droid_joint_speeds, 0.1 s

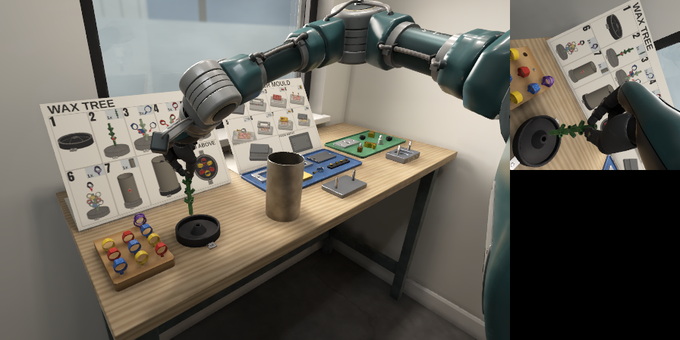R joints 104 27 -110 106 51 -81 74, 589 -56 159, 11 -35 -93, 99 11 8, 0, tips 15 38 124, 17 55 125, 6 45 63, -10 43 56, -22 42 51. Torso joints 680. Camera 142 304 414, 55 -73 -41, -79 -61 2

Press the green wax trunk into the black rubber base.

[-0.15, 0.05, -0.06, 0.07, -0.20, 0.01, 0.15, 1.00, 0.000, 0.000, 0.000, 0.000, 0.000, 0.000, 0.000, 0.000, 0.000, 0.000, 0.000, 0.000, 0.000, 0.000, 0.000, 0.001]
